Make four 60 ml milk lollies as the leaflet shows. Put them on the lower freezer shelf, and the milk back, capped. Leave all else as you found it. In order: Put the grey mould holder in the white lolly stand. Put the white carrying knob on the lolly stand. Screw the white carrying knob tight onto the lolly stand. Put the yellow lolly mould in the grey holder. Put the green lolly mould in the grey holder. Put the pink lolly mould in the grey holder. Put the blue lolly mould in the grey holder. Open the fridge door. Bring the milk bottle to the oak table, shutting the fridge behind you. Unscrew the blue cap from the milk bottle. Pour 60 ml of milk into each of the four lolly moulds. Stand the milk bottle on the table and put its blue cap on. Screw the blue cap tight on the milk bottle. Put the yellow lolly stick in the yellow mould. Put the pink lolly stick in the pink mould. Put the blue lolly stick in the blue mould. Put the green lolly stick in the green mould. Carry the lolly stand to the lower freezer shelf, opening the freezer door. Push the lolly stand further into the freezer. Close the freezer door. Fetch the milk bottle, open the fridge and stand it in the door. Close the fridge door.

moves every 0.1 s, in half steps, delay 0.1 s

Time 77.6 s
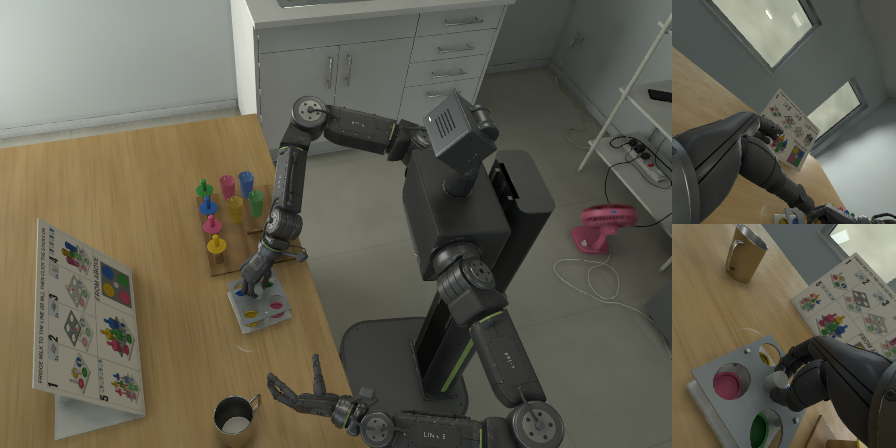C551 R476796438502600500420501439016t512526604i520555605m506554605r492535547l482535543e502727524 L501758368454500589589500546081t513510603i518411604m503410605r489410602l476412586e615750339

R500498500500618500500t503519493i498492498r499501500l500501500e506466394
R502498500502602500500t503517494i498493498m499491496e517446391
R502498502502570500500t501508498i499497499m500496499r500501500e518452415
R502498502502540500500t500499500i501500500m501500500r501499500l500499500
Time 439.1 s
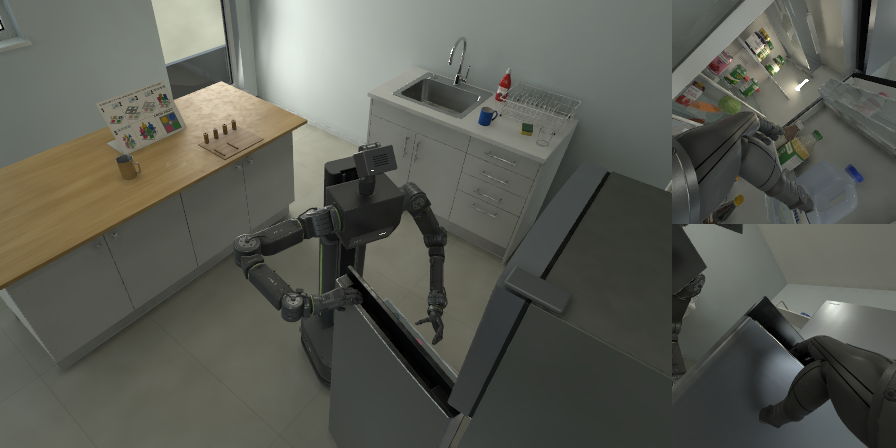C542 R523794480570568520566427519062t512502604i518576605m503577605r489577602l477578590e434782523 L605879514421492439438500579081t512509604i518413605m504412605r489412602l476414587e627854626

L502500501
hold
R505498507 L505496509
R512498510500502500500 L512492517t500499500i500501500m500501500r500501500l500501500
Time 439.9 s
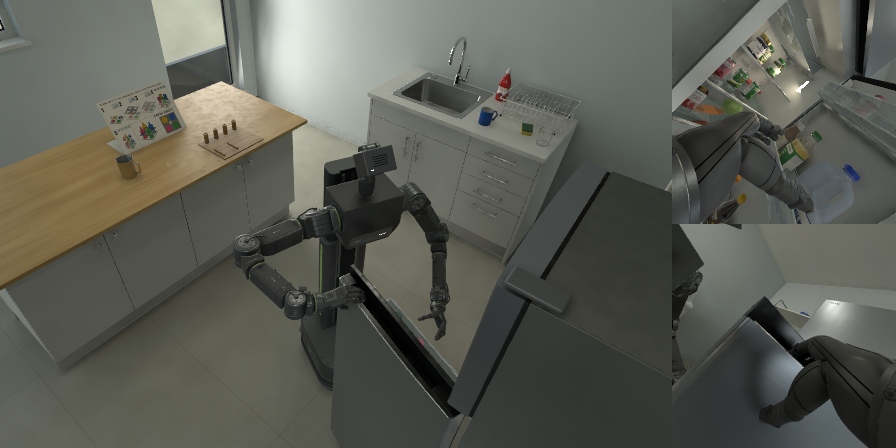C542 R526794483571568519566427518062t512502604i518575605m503577605r489577602l477577591e433782524 L609877519422494438438500578081t512509604i518413605m504413605r489412602l477416588e631851632

R590496547500516500500 L566464587t500501499i500498499m500498500r500498500l499497499e531444576
R603496550500518500500i500505500l500501500 L568464588501498498500t500499500i500501500m500501500r500501500l499499499
R615496549498520499500l500502499 L568464588503498497500t500502499i500498499m500498500r500498500l499497498
R623498545498522499500 L568464588501498496500t500499501i500500501m500502500r500501500l500500501
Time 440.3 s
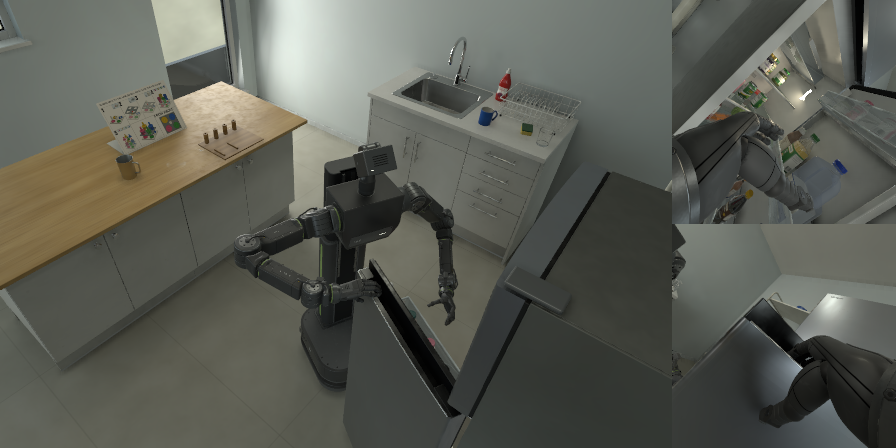C542 R541793490572568513567427511062t512502604i517575606m503577605r489577602l477577591e435780522 L620871534423496436436499577081t512508603i518413604m504412605r489412602l477414587e637841645

R629498540498522499500i501504499 L565466586500496497500t500502500i500498500m500498500r500498500l500498499
R632500534500522500500 L563468582501496498500
R632500527500524500500 L551472567501498498500
R630500520498524499500i500501500 L537478550
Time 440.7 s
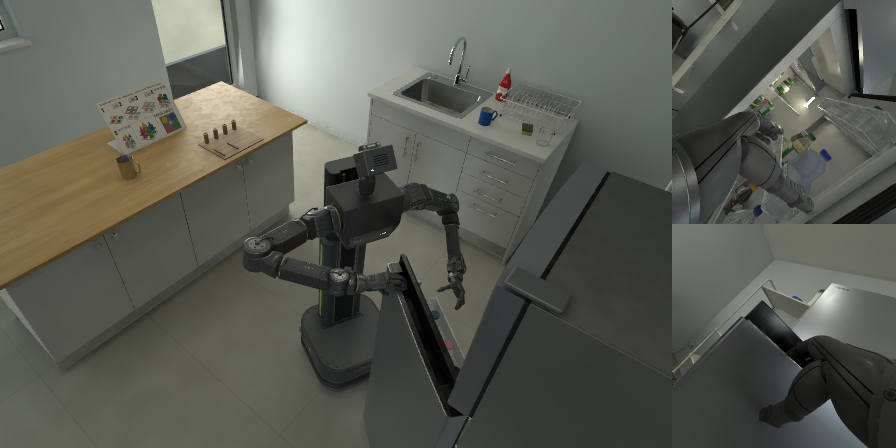C542 R564793496573569503568427503063t512502604i518578605m503577605r489577602l478576591e445775513 L632865549424500435435500576081t512510603i518411604m504411605r489410602l477414587e641828656

R631498513498524499500i500499500 L522486530
R631498506500524497500i500498500 L510492516
R633498497500524497500i500498500
R633498492500522497500
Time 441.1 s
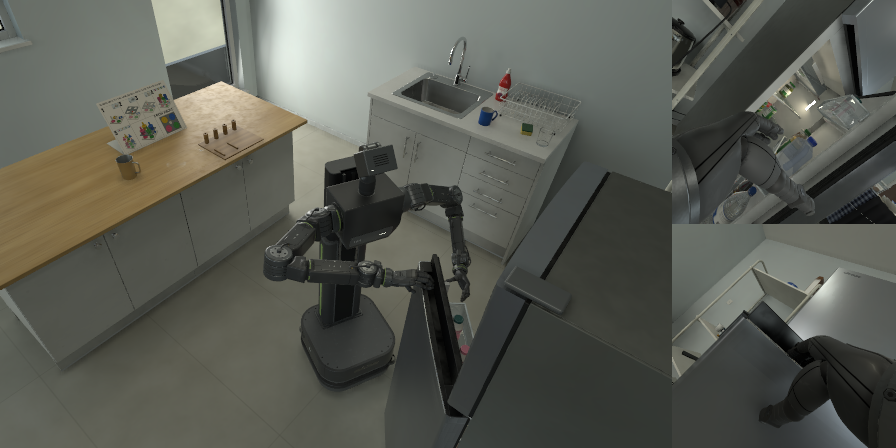C542 R587793499572569493569428493063t512502604i518577605m503577605r489577602l478576591e465773501 L637863555424500434434500576081t512510603i518411604m504411605r489410602l477414587e643821660

R632498483498522499500
R631498478498524499500
R629496471498524499500 L499500502
R626498465498524499500
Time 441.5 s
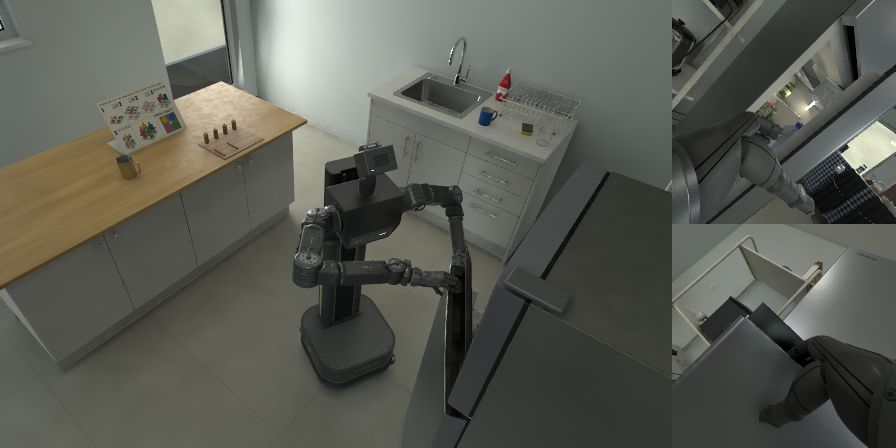C542 R611793496571569484567427485062t512502604i518576605m503577605r489577602l478576591e490773496 L637862555424500434434500576081t512510603i518411604m504411605r489410602l477414587e643821660

R618498459500522497500e628502516
R609498454500522497500e619500524
R595496456498520499500e608502528
R578496460498518499500
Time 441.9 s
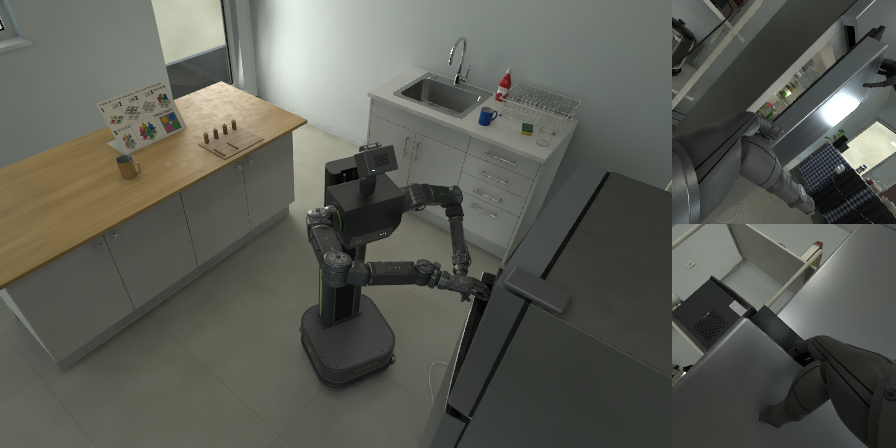C542 R632794488568569475564427476062t512502604i518577605m503577605r489577602l478576591e512772498 L637863555424500434434500576081t512510603i518411604m504411605r489410602l477414587e643821660

R562496465498514499500
R549496468498512499500
R540498473498510499500
R530498478498508499500
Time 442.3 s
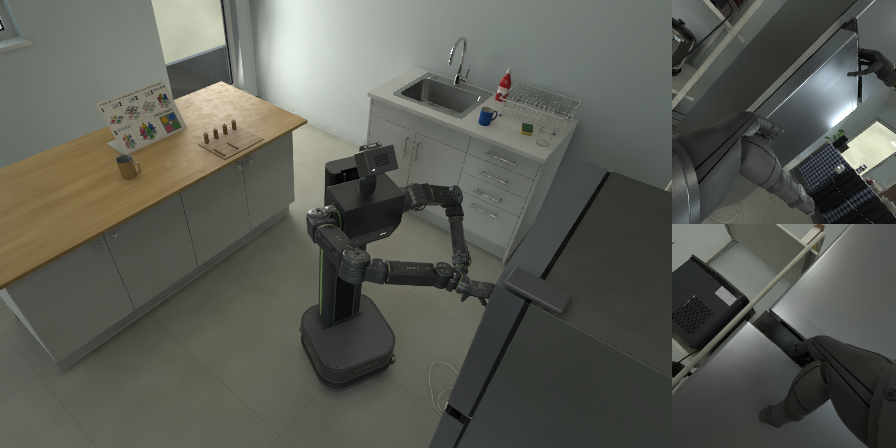C542 R645793482565569469562427470063t512502604i518578605m503577605r489577602l478576591e526773503 L637863556424500434434500576081t512510603i518411604m504411605r489410602l477414587e643821660

R524498483498506499500i500497501l499502499
R518496484i500496501
R514498489500504497500i500491502r500499500l499502499
R512498489i500492501m500499500l499503499
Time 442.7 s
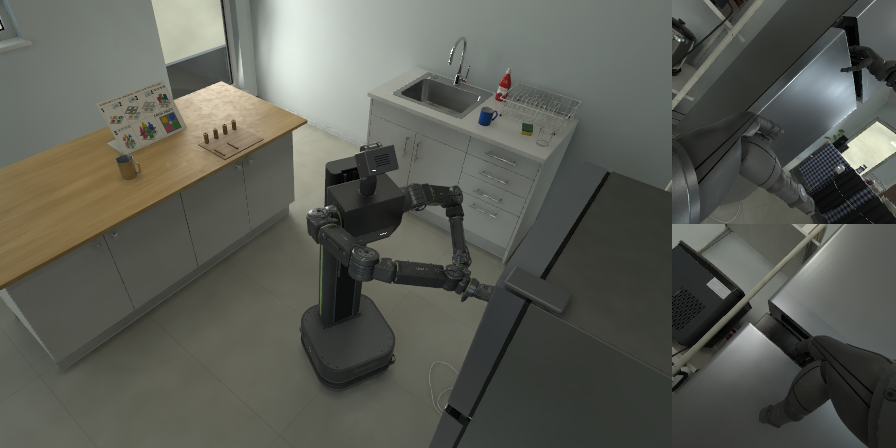C542 R651793478564569466561427468065t512502604i518581605m503578605r489578602l477577591e533774506 L637863555424500434434500576081t512510603i518411604m504411605r489410602l477414587e643821660

R513500487i500494500l499503499
R510500490500502500500l499502499e518514509
Ri500501500
R498496499i500503500
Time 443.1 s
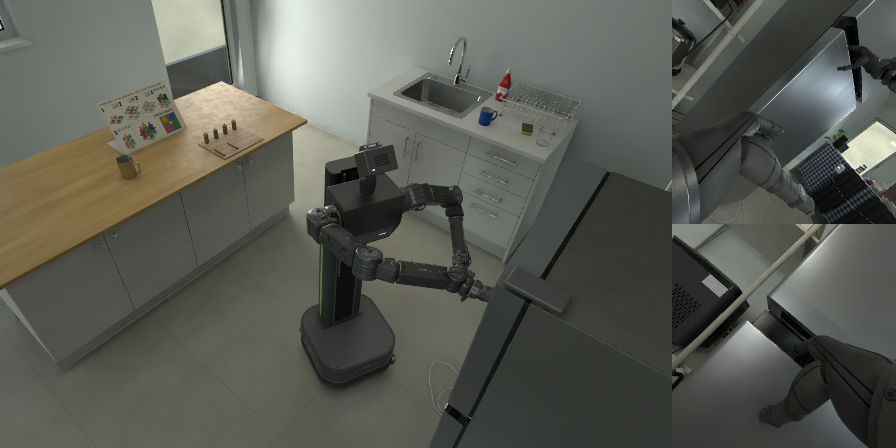C542 R653793476564568465560427467061t512502604i518573605m503577605r489577602l477579590e536776508 L637863555424500435435500576081t512510603i518411604m504411605r489410602l477414587e643821660

Ri500503500l500499501
Rl501498501
Rl500499501
Ri500501500l500501500
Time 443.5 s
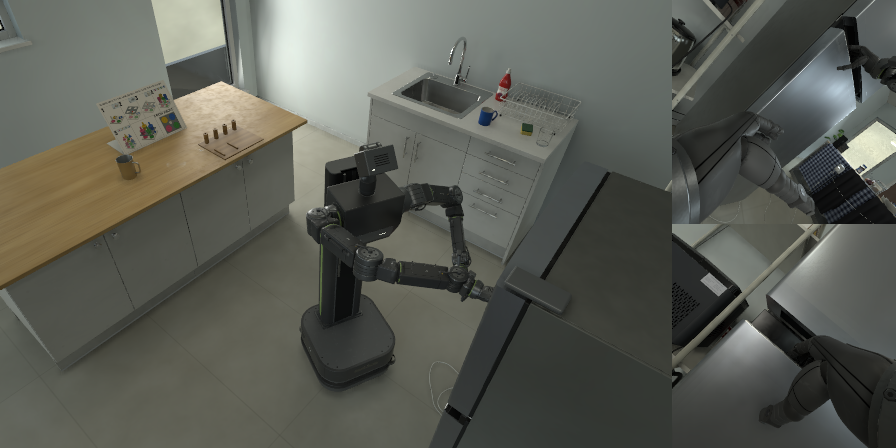C542 R654793475564568465560427467062t512502604i518576606m503577605r489577602l477578591e537777508 L637863556424500435435500576081t512510603i518411604m504411605r489410602l477414587e643821660

R496498502498500499500
R496496502498500496500i500501500m500501500r500501500
R495496503497500495500t500498500i500502500m500502500r500502500l500502499
R495494503495500491500t500499500i500501500m500501500r500501500l500501500
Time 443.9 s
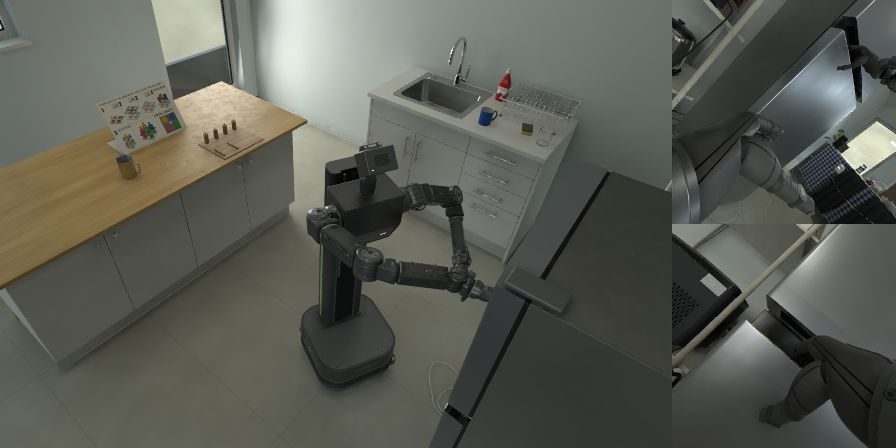C542 R654793475564568464559426467063t512502604i518577606m503577605r489578602l477579590e536777508 L637863556424500435435500576081t512510603i518411604m504411605r489410602l477414587e643821660

R492492504493500487500t500497500i500503500m500503500r500503500l500502499
R492490504491500485500t500499500i500501500m500501500r500501500
R491490505493500487500t500497500i500503500m500503500r500503500l500503499
R489490507493500487500
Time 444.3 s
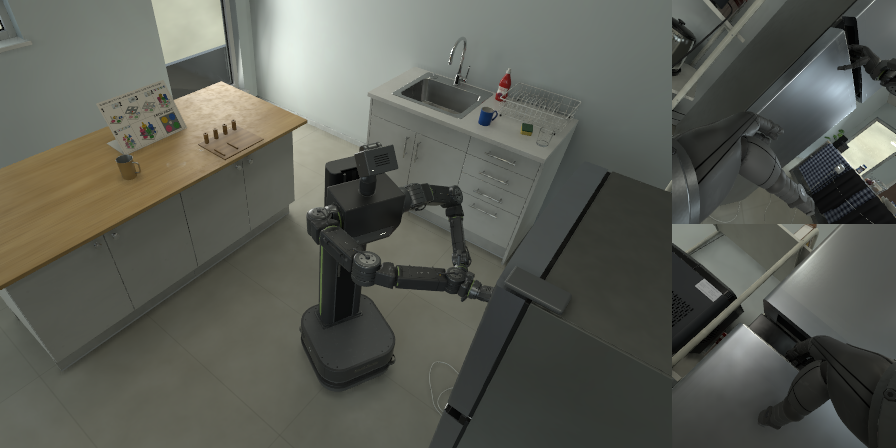C542 R653792476569562462554422470068t512499604i518579606m503579605r489580602l477579590e535782506 L637863555424500435435500576081t512510603i518411604m504411605r489410602l477414587e643821660

R482492513
R471496523496500492500
R457498534497500495500
R445500543497500495500m500502500
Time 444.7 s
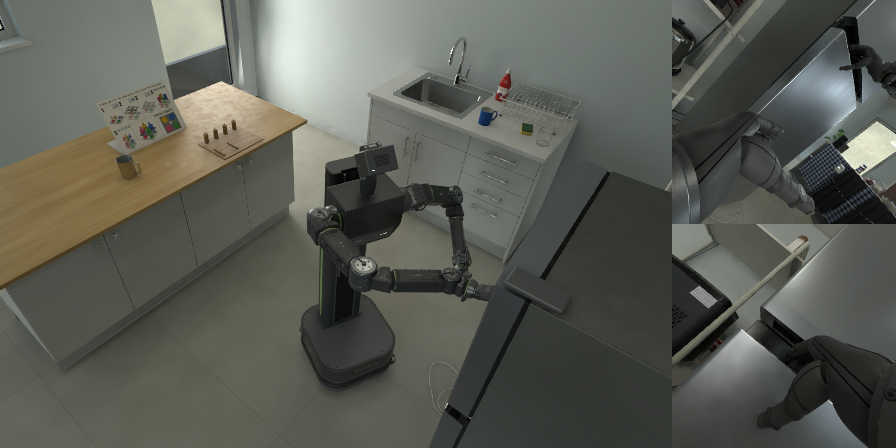C542 R651791478572557460549417473071t512497604i518582606m503580606r489582602l477582589e532786504 L637863555424500435435500576081t512510603i518411604m504411605r489410602l477414587e643821660

R437502549m500501500
R433504551498500496500t500499500i500501500m500501500r500501500
R427504559t500497500i500503500m500503500r500503500l500503498
R419502566t500498500i500502500m500501500r500501500l500501499e435504478
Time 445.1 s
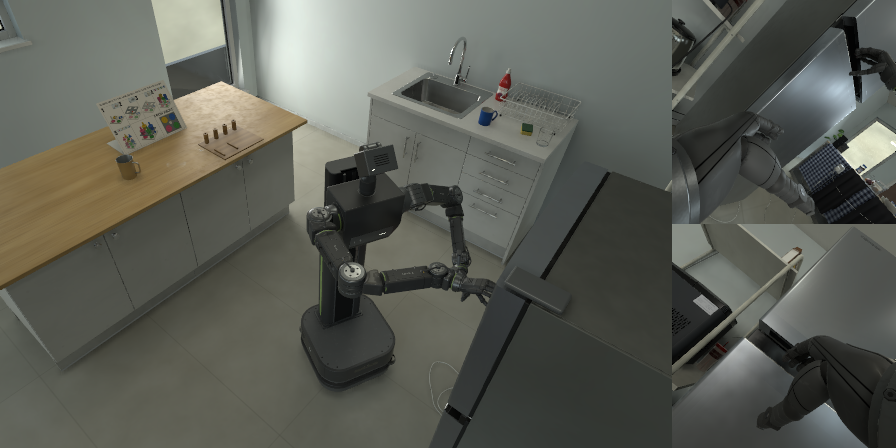C542 R641791486574554459547416474073t512497604i518582606m503582605r489582602l477582589e522789499 L637863556424500435435500576081t512510603i518411604m504411605r489410602l477414587e643821660

R411502572t500495499i500505499m500506500r500506500l499505497e435498481
R407502574t500498500i500503500m500501500r500503500l499503498e436496484
R419502566t500496499i500504499m500505500r500505500l499505497e446496487
R439502551l499505497
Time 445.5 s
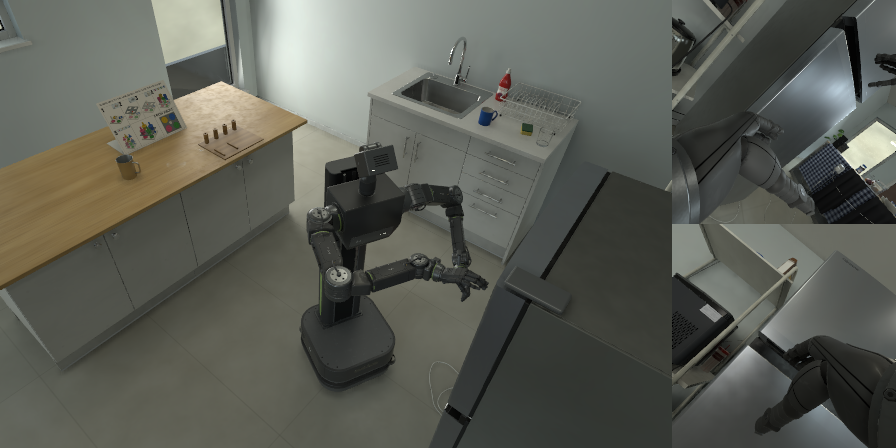C542 R626791498574553459546415474081t512492604i518588605m503586606r489587602l477583588e511790496 L637863556424500435435500576081t512510603i518411604m504411605r489410602l477414587e643821660

R462502531
R480500515
hold
hold
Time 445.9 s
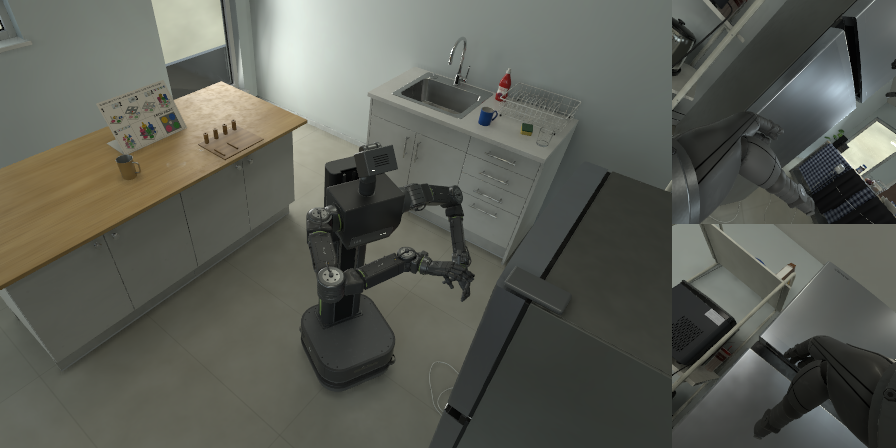C542 R618791504574553459546415474081t512490603i518589604m503589606r489590602l477585587e506790495 L637863556424500435435500576081t512510603i518411604m504411605r489410602l477414587e644821660

hold
hold
hold
hold
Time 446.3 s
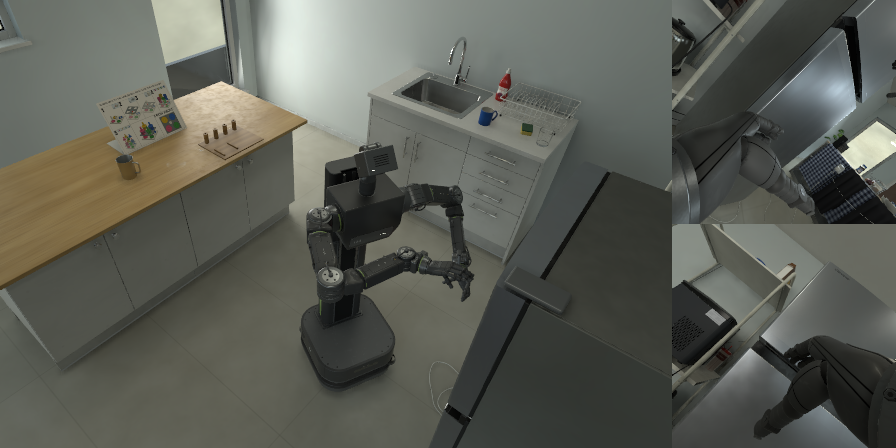C542 R618791504574553459547415474081t512490603i518589604m503589606r489590602l477585587e506789495 L637863555424500435435500576081t512510603i518411604m504411605r489410602l477414587e644821660

hold
hold
hold
hold
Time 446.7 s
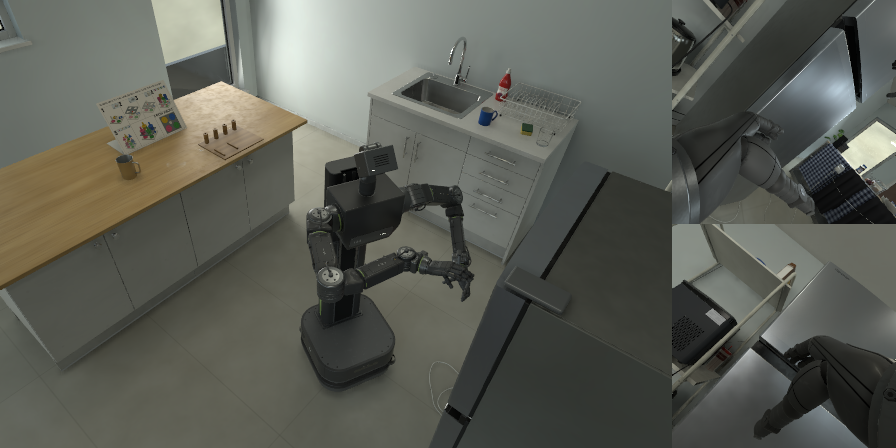C542 R618791504574553459547415474081t512490603i518589604m503589606r489590602l477585587e506789495 L637863556424500435435500576081t512510603i518411604m504411605r489410602l477414587e643821660

hold
hold
hold
hold
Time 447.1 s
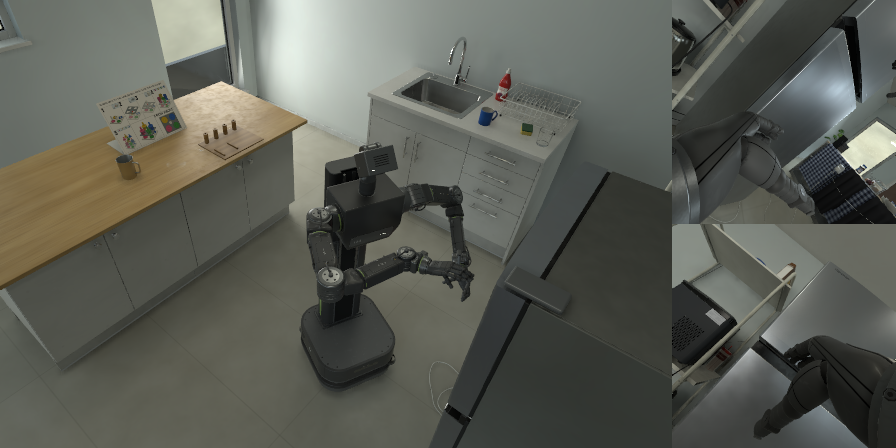C542 R618791504574553459547415474081t512490603i518589604m503589606r489590602l477585587e506789495 L637863556424500435435500576081t512510603i518411604m504411605r489410602l477414587e643821660

hold
hold
hold
hold
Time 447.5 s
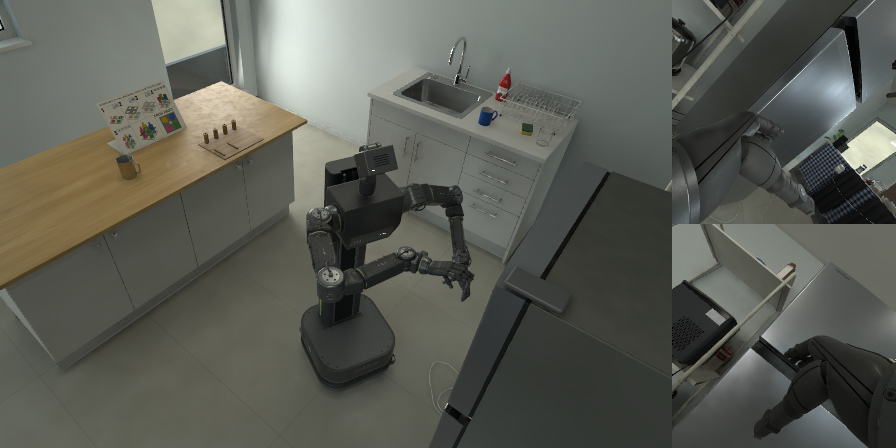C542 R618791504574553459547415474081t512490603i518589604m503589606r489590602l477585587e506789495 L637863556424500435435500576081t512510603i518411604m504411605r489410602l477414587e643821660

done
